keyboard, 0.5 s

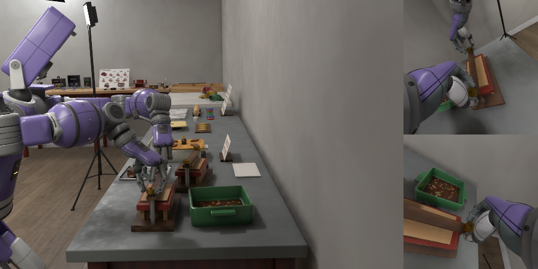R -150 368 1070, 0 100 0, 96 0 -28, 28, tips 14 25 125, 24 69 125, 6 67 126, -10 43 56. L -143 367 1277, 0 100 1, -22 -1 97, 27, tips 16 -26 124, 24 -67 125, 6 -68 125, -11 -43 56. Base. Camera 490, -1 20 98, 100 3 0

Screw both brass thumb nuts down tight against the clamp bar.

R> w1 q49 z4 thumb 0 2 1 index 0 -2 0 middle 0 -2 0 ring 0 -2 9 L> a1 f1 s1 q49 z3 thumb -1 -3 0 index 0 1 0 middle 1 1 0 ring 0 3 11
